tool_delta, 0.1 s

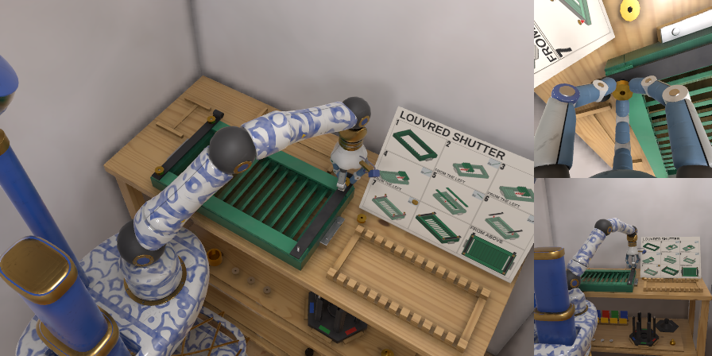R 181 1136 898, 1 100 0, -99 1 -11, 19, tips 0 -18 145, 14 9 146, -16 8 146. Base. Camera 1220, -2 78 63, 100 3 0

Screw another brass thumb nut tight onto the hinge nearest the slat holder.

R500500503500500500485t500510495i485492492m516490491
